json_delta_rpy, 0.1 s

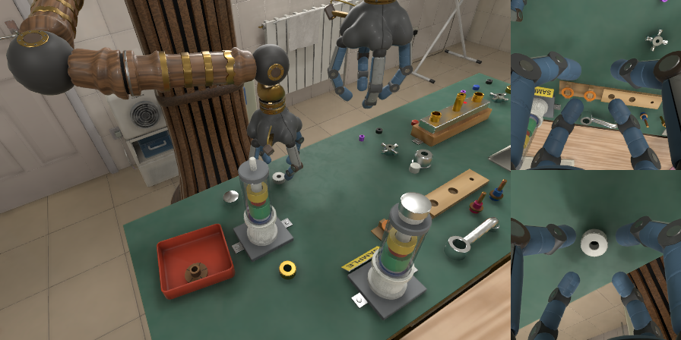R 555 109 49, 0 1 -100, -95 -32 0, 67, tips 0 -43 178, 43 0 179, 0 43 179, -42 0 179. L 631 293 258, 0 0 -100, -92 39 0, 52, tips 0 36 179, 36 0 179, 0 -35 179, -36 0 179. Base. Camera 1146 -83 601, -73 16 -67, 30 95 -10

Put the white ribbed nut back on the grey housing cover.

{"right": {"position": {"x": 0.3, "y": 0.1, "z": -3.1}, "grip": 0.30, "thumb": {"thumb_x": 0.0, "thumb_y": 4.7, "thumb_z": 0.1}, "index": {"index_x": -4.9, "index_y": 0.0, "index_z": -0.3}, "middle": {"middle_x": 0.0, "middle_y": -6.0, "middle_z": -1.1}, "ring": {"ring_x": 4.4, "ring_y": 0.0, "ring_z": 0.5}}}
